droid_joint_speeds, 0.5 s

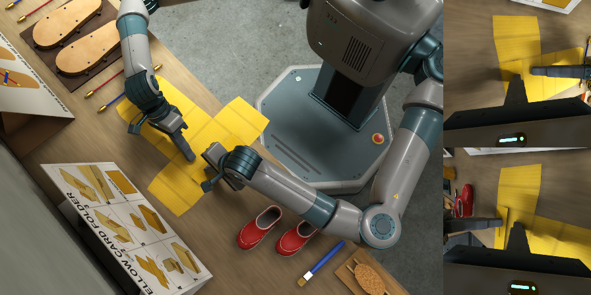R joints 73 48 -67 104 -78 73 -128, 599 -140 16, 0 58 -81, 0 -81 -58, 0. L joints 82 19 -76 98 89 -78 77, 592 -72 22, 1 -41 -91, -1 -91 41, 0. Torso joints 528. Base. Camera 935 269 1414, -28 -24 -93, -67 75 1

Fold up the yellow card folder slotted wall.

[0.01, -0.05, -0.01, 0.08, -0.05, -0.03, 0.13, 1.00, 0.18, 0.04, 0.12, 0.23, 0.16, -0.15, 0.24, 1.00, 0.000, 0.000, 0.000, 0.000]
